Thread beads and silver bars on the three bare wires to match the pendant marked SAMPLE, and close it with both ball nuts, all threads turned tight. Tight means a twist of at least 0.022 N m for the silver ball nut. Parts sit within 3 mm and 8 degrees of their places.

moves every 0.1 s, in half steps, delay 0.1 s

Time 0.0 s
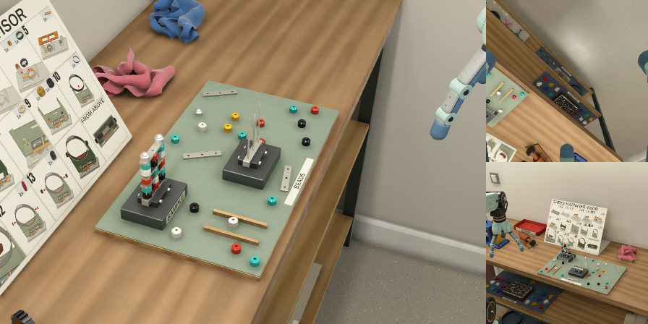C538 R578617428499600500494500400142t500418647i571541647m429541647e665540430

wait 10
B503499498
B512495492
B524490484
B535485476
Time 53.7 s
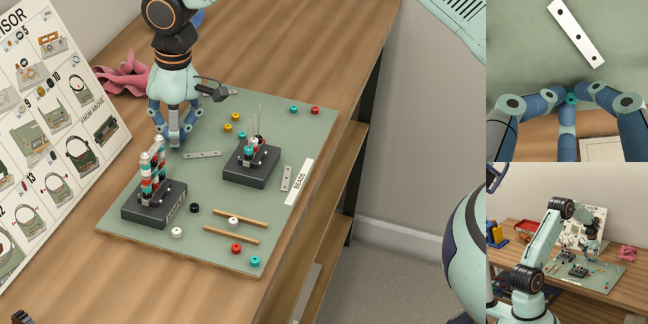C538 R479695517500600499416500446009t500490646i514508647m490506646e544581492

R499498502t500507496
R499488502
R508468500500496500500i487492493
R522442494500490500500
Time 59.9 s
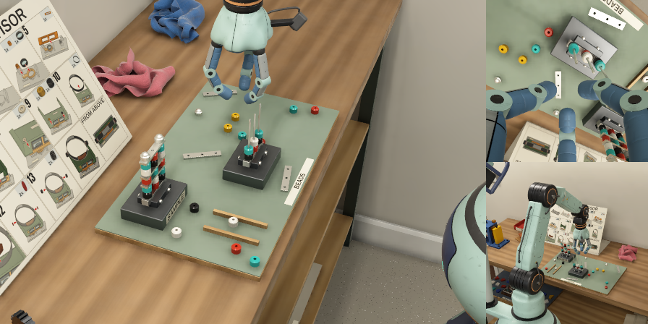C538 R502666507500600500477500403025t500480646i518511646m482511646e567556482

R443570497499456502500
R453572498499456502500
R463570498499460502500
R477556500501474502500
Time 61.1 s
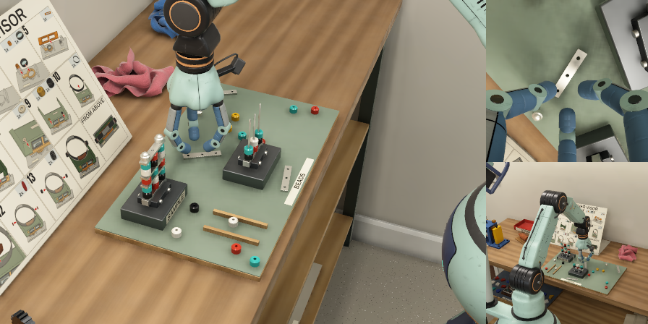C538 R488689506500600500520500402025t500480646i518511646m482511646e551570485

R501526502
R501528502
R500522500
R500512500
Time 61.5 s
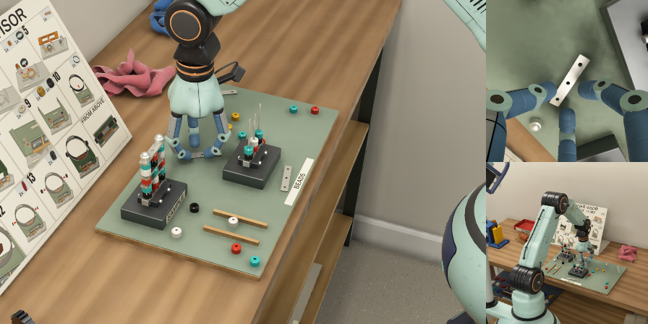C538 R488694507500600500520500402025t500480646i518511646m482511646e549572486

hold
hold
Rt500504500i496498500m503498500
hold
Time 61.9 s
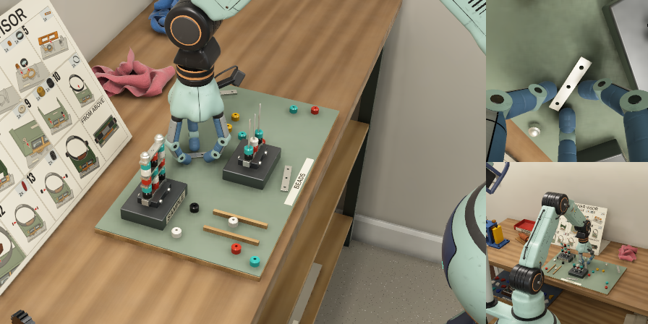C538 R488695507500600500520500402024t500480646i518510646m482510646e548573486

Rt500505500i496498500m503498500
Rt500505500i496498500m504498500
Rt500505500i496498500m503498500
Rt500506500i496498500m504498500
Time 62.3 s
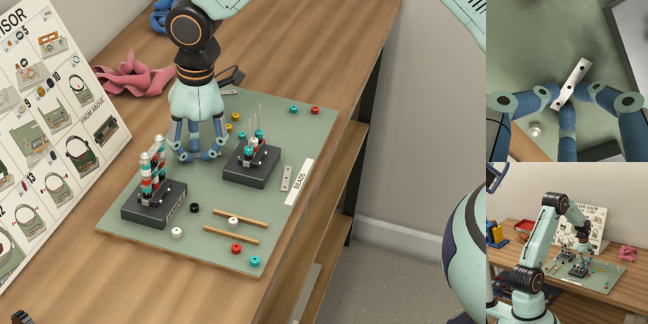C538 R488695507500600500520500402015t500485647i513508647m487508646e548573486

Rt500506499i496497500m504498500
Rt500502499i496497500m504498500
Ri500499500m504497500
Rm504497500
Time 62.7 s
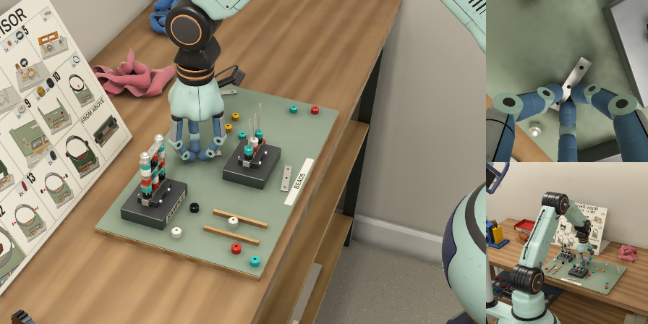C538 R488695507500600500520500402009t500486647i511507647m491506647e548573486

Rm504497500
Rm505496500
Ri498499499m502498498
Rt500507497i491495495m509494494
R500498500t500508496i490494494m509493493
R500488500i491494495m509493494
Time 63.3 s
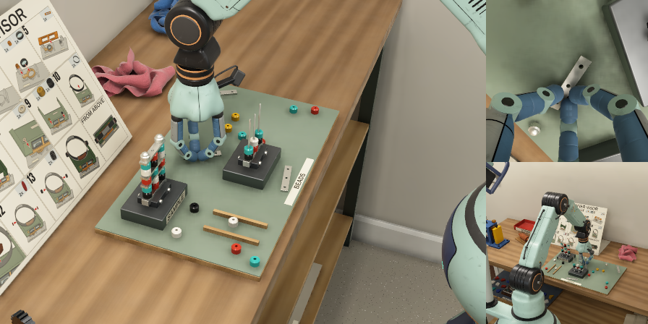C538 R488695507500600500520500402002t500489646i508505645m495505646e548573486

R500478500500504500500t500507497i491494495m509493494
R504468501500510500500t500508496i490494494m510493493
R510460501500528500500t500509495i489494493m511492492
R517454498500556500500t500510495i488493493m512492492
